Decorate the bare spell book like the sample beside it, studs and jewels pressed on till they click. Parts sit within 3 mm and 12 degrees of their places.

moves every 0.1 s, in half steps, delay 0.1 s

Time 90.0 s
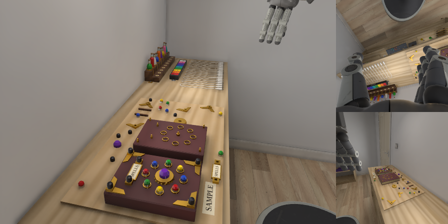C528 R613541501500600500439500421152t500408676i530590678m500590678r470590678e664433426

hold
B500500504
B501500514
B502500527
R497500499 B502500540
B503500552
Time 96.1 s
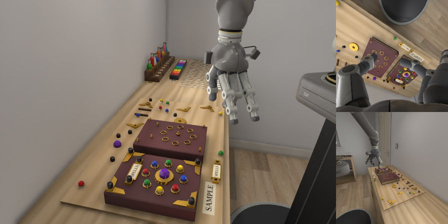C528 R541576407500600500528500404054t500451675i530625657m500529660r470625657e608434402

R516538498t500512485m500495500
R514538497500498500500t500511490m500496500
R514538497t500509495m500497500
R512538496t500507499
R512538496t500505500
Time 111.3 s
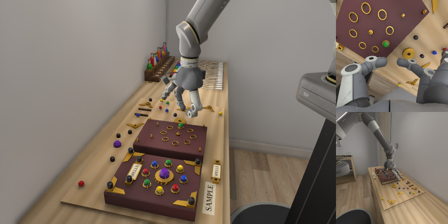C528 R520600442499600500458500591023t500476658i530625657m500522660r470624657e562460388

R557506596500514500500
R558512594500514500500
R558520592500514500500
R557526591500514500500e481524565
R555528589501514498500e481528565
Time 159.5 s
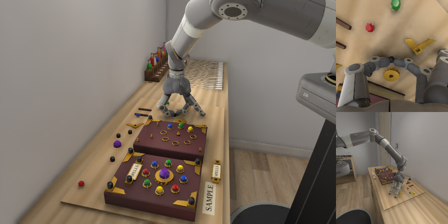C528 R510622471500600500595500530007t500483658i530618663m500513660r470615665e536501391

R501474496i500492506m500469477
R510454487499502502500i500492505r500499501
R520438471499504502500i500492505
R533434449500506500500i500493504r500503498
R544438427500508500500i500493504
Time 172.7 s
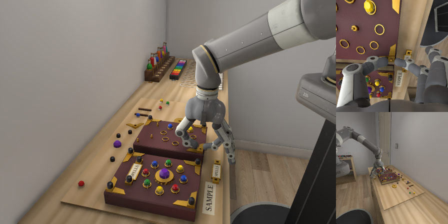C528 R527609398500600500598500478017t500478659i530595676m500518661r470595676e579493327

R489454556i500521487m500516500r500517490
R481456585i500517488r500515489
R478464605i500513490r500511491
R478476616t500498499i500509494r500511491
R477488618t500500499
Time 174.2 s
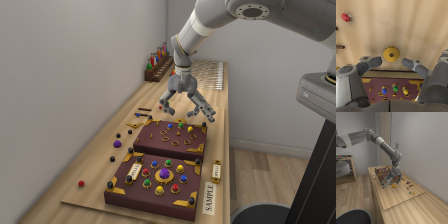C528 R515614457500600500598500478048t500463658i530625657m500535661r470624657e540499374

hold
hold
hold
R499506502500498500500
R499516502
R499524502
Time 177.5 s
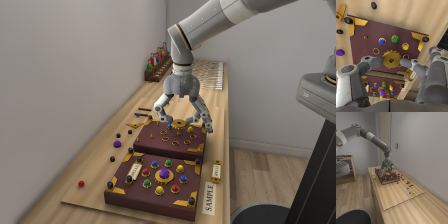C528 R511602420500600500600500495041t500466658i530602673m500530661r470599674e560489346

R501510498t500506497i500496502m500490496r500496502
Rt500504498i500496502m500493497r500498501
Ri500498501r500501500
hold
Ri500501499r500502499
hold
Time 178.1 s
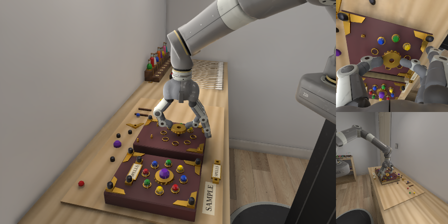C528 R511605419500600500600500495041t500466658i530597676m500530661r470596676e559490346

Ri500508496r500508496
hold
Ri500508496r500508496
Ri500507496r500507496
Ri500507495r500507495
Ri500507495r500507495
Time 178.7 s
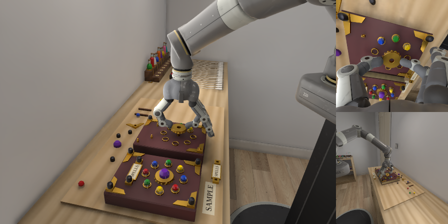C528 R511605419500600500600500495041t500466658i530606671m500530661r470605671e559490346

Ri500507495r500507495
Ri500507495r500507495
hold
hold
R499504502
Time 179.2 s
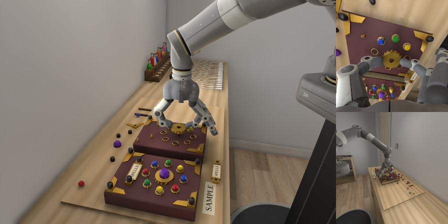C528 R511605419500600500600500495041t500466658i530616664m500530661r470615664e559490346

R499508504
R501514503
R502516501
R500518500
R500516500
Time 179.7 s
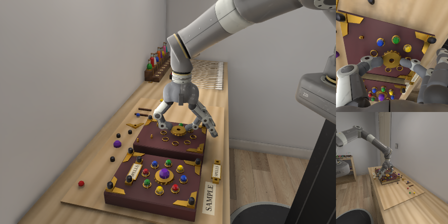C528 R511607420500600500600500495041t500466658i530617663m500530661r470616663e558492346

R500514500
R500510500
R500506500
hold
hold
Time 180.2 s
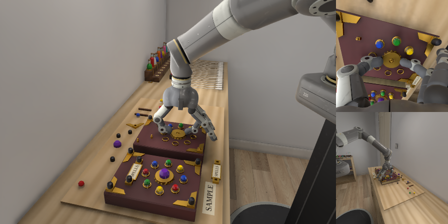C528 R511611420500600500600500495041t500466658i530617663m500530660r470616663e557494347

R500498500t500502499i500503497m500496499r500503498
Rt500501500i500499500m500500501r500499500
R500498500t500498500i500499500m500502500r500499500
R500496500t500497500i500499501m500503500r500499501
R500486500i500501500r500501500
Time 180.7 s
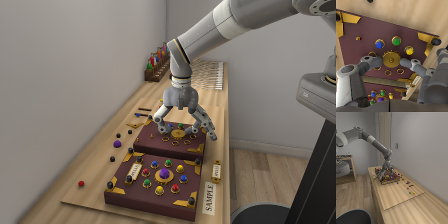C528 R511610420500600500600500495042t500466658i530616663m500531661r470616663e557494346

R500474500t500499500i500504498r500504497
R500450504i500506496r500506496
R495434513i500505496r500506495
R485440544i500504497r500504497
R472462577m500500499r500501499
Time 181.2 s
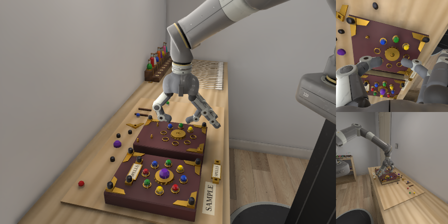C528 R511600421500600500600500495046t500464658i530623659m500533661r470623658e560487347

R462498597500498500500t500501500i500503497r500505496
R462530601r500505496
R465548594i500501499r500502498
R470556581e446556565
R481560555
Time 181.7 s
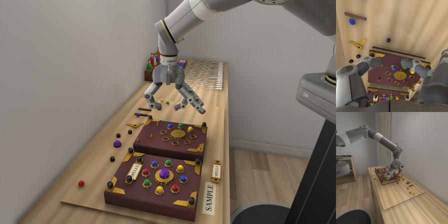C528 R502601445500600500600500496045t500464658i530625657m500533660r470625657e546491367

R489558528r500502498
R494542509
R499526502
R501514498
R501506498
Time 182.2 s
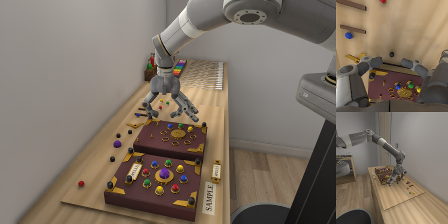C528 R499614453500600500600500496045t500465658i530625657m500533660r470622660e539501374

R500502500
hold
R500500500
hold
Rt500502500m500496500
R500506500t500510500m500488500
R499514502501500498500
R499524502t500503499m500499499r500503498
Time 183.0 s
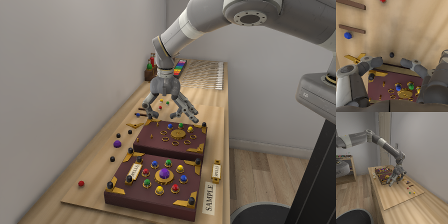C528 R499615453500600500600500496039t500467658i530625657m500529660r470622660e539502374

R499528502t500504498i500496503m500497498r500501499
R500524500t500502500i500499500m500497500r500502498
R500516500i500501499m500496501
Rt500503500
Rt500501500i500501500m500498500
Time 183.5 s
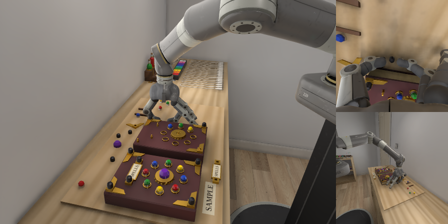C528 R499621453500600500600500496024t500474658i530623658m500521659r470624658e538506375

Rt500504498i500495504m500494497r500495504
Rt500500499i500499501m500499500r500500499
Rt500504499i500497502m500494498r500498502
Rt500504501i500503497m500497502r500503497
Ri500502498
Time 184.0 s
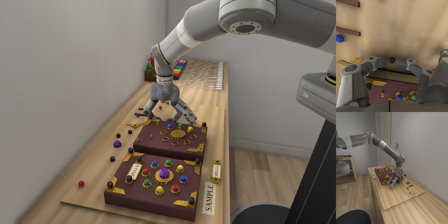C528 R499621453500600500600500496018t500476657i530622659m500518659r470623658e538506375

Rt500504501m500497502
Rt500504500m500495500
Rt500504500m500495500r500501500
Rt500505500m500498500
Rt500506496i500497503m500489493r500497503
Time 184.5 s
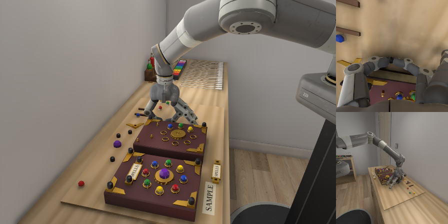C528 R499621453500600500600500496008t500481658i530624657m500513660r470624657e538506375

Rt500513491i500494505m500477484r500494505
Rt500519486i500493506m500469475r500491508
R502498501t500519487i500492506m500469476r500492507
R503488499t500521487i500492506m500467476r500493505
R501472498t500521486i500492506r500494504
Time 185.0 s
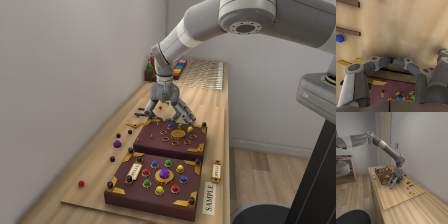C528 R499621454500600500600500496007t500482658i530618663m500513660r470616665e538506375

R501448496i500492505r500496503
R504428489498498499500i500492505m500468475
R518420466498490499500i500492505
R532426440500484500500i500492505r500501499
R541444417500478500500i500492504e557440432
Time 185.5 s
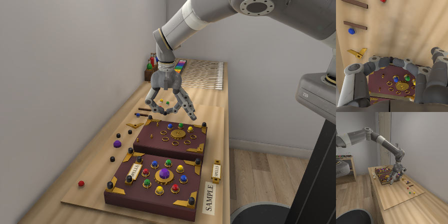C528 R501606450500600500600500499006t500482659i530606671m500512661r470608670e543495371

R546464406499476497500
R548478405499474497500i500495502
R549486403501474498500i500496502
R550494401500474500500
R550500401498474499500
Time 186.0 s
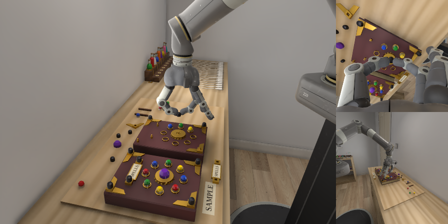C528 R513596425500600500598500522006t500482659i530597675m500512661r470603673e561480353

R547506407499476497500
R545512414501478498500
R534522430501480498500
R526528450498486499500
R515528472498492499500
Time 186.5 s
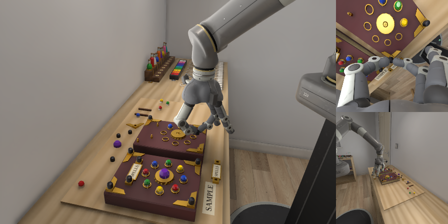C528 R525599401500600501590500543006t500482659i530595676m500512661r470603673e579474339

R504520489
R501512496
R500506500
hold
hold
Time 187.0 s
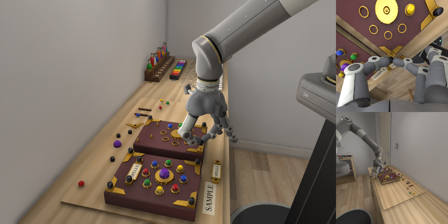C528 R527604397500600500589500546006t500482659i530595676m500512661r470603673e580475338

hold
R501502503
R501508503
R501512503
R500514500
R500516500e491516494
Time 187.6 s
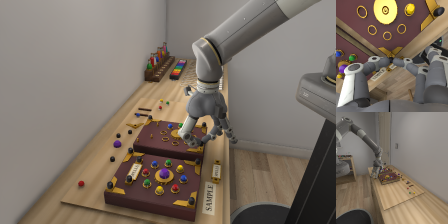C528 R528605398500600500589500546006t500482659i530595676m500512661r470603673e579476338

R500518500
R500520500
R500522500
R502522501
R502524501
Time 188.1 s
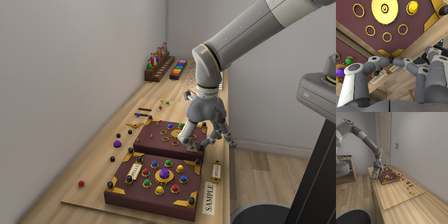C528 R528609397500600500589500546007t500482658i530595676m500512661r470603673e577479337

hold
R502520501
R503508499
R503494499
R502494501
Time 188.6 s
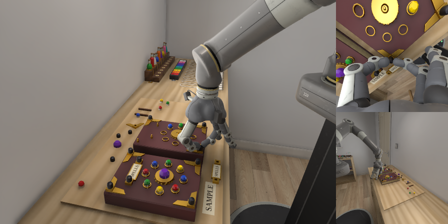C528 R528609398500600500589500546007t500482658i530595676m500512660r470603673e577479337

hold
hold
Rt500511493m500482489r500502499
R500498500t500500499m500499500r500501500
Rt500498500m500501500
R500496500t500497500m500503500
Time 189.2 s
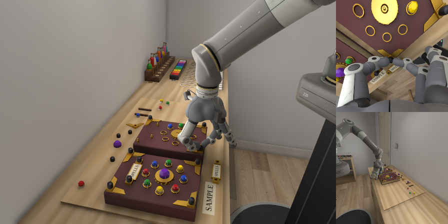C528 R528609398500600500589500546007t500481659i530595676m500512661r470603673e577479337

R497488503t500496500m500505500r500499501
R492478510500502500500t500493500i500509496m500510500r500506496
R477470530500508500500t500496499i500517491m500508499r500513491
R460470551500514500500i500517490m500505499r500511492
R442476570500520500500t500501500i500516489r500511492
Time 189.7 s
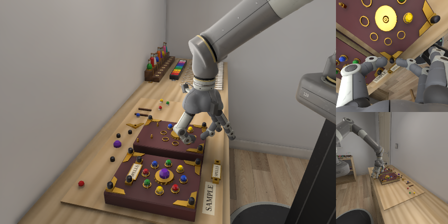C528 R525604400500600500590500544021t500476658i530602673m500520661r470608670e576477339

R431482582500524500500t500501500i500514489r500511491
R429490588500526500500i500512491
R428498590500526500500r500505495
R429502588499524502500i500504497r500504496
R429506588499524502500r500504496
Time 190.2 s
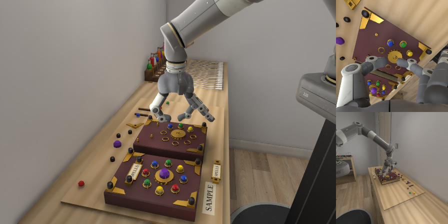C528 R505600425501600500598499520021t500477658i530624657m500521661r470621660e558484353

R429510588501526503500
R429514588501526503500e444556566
R430516584501524503500e446562571
R430520584501524503500
R434526581501522503500
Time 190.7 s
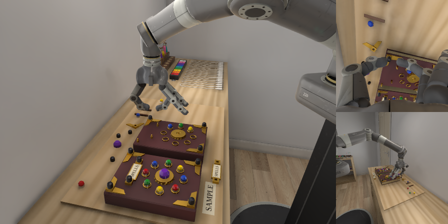C528 R485604449501600500600499496021t500477658i530625657m500521661r470621660e541499372

R438530575499520502500
R448534561501518503500
R461534545501514503500
R477528525500508504500
R487520510
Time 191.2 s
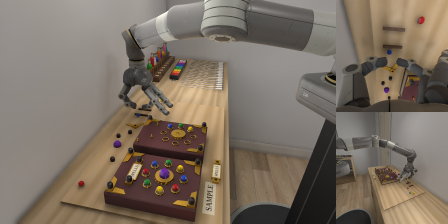C528 R472612466501600499598498479021t500477658i530625657m500521660r470621660e532514393

R495512502501500503500
hold
R500502500
hold
hold
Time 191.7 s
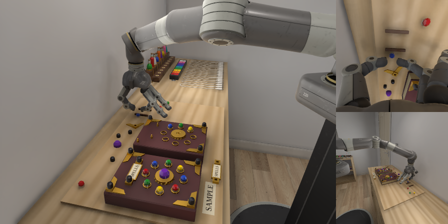C528 R471615467500600500598500479021t500477658i530625657m500521660r470621660e532517395

hold
R500504500
R502512501
R502522501
R502526501
R499522502
